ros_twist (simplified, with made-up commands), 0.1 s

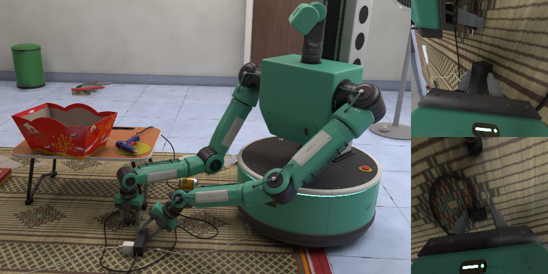R 594 -423 17, -5 -4 -100, -62 79 0, 53. L 613 -279 45, 49 -50 -71, -50 51 -70, 38. Camera 1391 914 968, -63 -69 -35, -75 67 1

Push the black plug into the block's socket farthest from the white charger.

right_twist: {linear: {x: 0.000, y: 0.000, z: 0.000}, angular: {x: 0.00, y: 0.00, z: 0.00}}
right_gripper: {position: 0.053}
left_twist: {linear: {x: -0.002, y: -0.001, z: 0.002}, angular: {x: -0.04, y: 0.07, z: -0.01}}
left_gripper: {position: 0.029}
